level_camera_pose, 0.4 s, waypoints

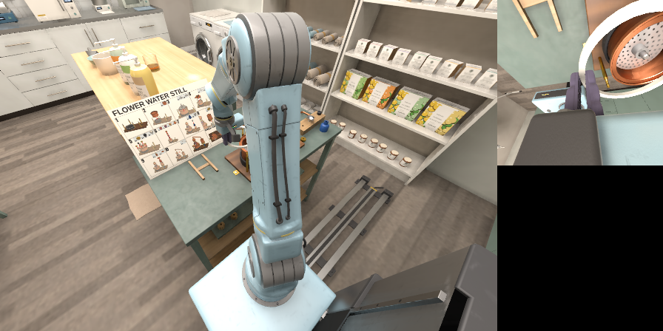R -83 470 538, -1 100 0, 76 1 65, 8. Base. Camera 643, 0 75 66, 100 0 0
R479618384499600500576501565008 B500500500

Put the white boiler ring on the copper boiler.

R496622387500600500576500565000
